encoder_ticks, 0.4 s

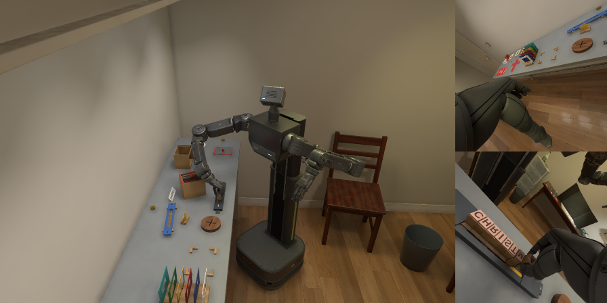R joints 80 35 -101 94 120 -61 -92, 434 -52 913, 10 11 -99, -70 71 1, 9, tips 13 23 105, 13 53 106, 5 37 58, -8 34 52, -18 34 47. L joints -65 59 94 137 90 -81 17, 302 422 1128, 0 0 -100, -100 0 0, 81, tips 13 10 103, 18 -89 104, 3 -90 105, -11 -90 102, -24 -88 86. Torso joints 764. Base. Camera 1336 1131 2079, -55 -67 -50, -77 64 -2
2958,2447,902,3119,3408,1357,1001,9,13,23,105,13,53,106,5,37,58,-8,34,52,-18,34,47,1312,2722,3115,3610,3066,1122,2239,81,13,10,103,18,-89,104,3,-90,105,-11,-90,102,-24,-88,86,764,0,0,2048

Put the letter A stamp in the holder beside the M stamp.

2949,2441,887,3110,3405,1375,987,6,13,26,104,13,51,105,5,37,60,-8,34,53,-17,33,48,1312,2722,3115,3610,3066,1122,2239,81,13,10,103,18,-89,104,3,-90,105,-11,-90,102,-24,-88,86,764,0,0,2048
